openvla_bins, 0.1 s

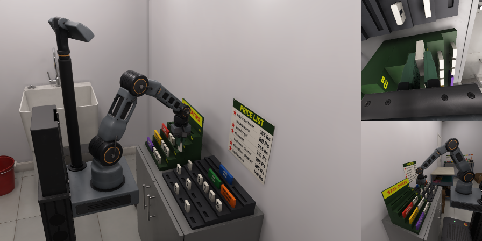R -3 117 1644, -4 91 42, -93 11 -34, 11. Base. Camera 978, 4 -91 -42

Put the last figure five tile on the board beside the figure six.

123 123 143 128 128 128 0 128 128 128
